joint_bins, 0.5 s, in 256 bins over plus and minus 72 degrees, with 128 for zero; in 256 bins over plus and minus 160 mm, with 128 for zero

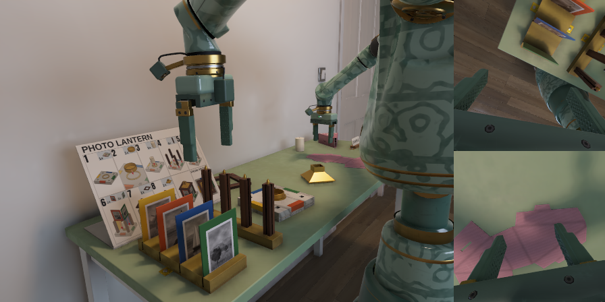R joints 76 75 -113 71 116 -59 -57, 362 -589 105, 1 0 -100, 91 -41 1, 68. L joints 105 79 -112 121 117 -96 70, 358 378 281, 0 -1 -100, 0 -100 1, 110. Torso joints 449. Base. Camera 74 824 394, 48 -85 -23, -88 -48 -5

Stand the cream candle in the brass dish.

128 128 128 129 128 128 129 157 128 128 128 128 128 128 128 255 128 123 44 140
